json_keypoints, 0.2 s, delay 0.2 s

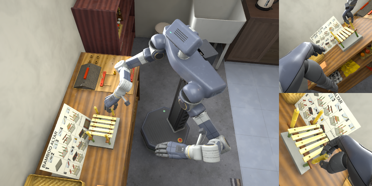R 497 -18 225, 0 0 -100, 100 0 0, 13, tips 15 34 124, 24 63 125, 6 61 125, -10 43 57, -22 42 51. L 313 409 395, 19 -15 -97, -77 60 -24, 96, tips 15 12 123, 21 -106 124, 4 -106 125, -13 -107 122, -28 -104 102. Base. Camera 550 594 1374, -20 -49 -85, -92 38 0
{"right": {"points": [496.0, -17.4, 344.9, 479.8, -17.9, 224.8, 513.2, -17.7, 225.0], "thumb": [15.0, 33.6, 124.4], "index": [23.9, 63.3, 125.1], "middle": [5.8, 60.6, 124.9], "ring": [-9.9, 42.7, 57.3], "little": [-21.8, 42.0, 51.2]}, "left": {"points": [290.3, 427.1, 511.5, 268.3, 443.8, 381.1, 357.3, 374.7, 408.8], "thumb": [15.1, 12.0, 123.1], "index": [21.1, -105.7, 124.2], "middle": [4.0, -106.2, 125.3], "ring": [-12.5, -106.9, 121.5], "little": [-28.1, -104.4, 102.2]}, "base": [0.0, 0.0, 0.000]}

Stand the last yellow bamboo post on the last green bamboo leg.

{"right": {"points": [494.8, -15.1, 370.4, 483.3, -15.4, 250.3, 507.6, -15.3, 250.4], "thumb": [15.0, 38.1, 124.3], "index": [24.0, 58.2, 125.2], "middle": [6.8, 57.3, 124.9], "ring": [-9.9, 40.7, 66.3], "little": [-20.8, 39.0, 59.2]}, "left": {"points": [290.1, 427.1, 511.4, 268.3, 443.8, 381.0, 357.2, 374.7, 408.8]}}
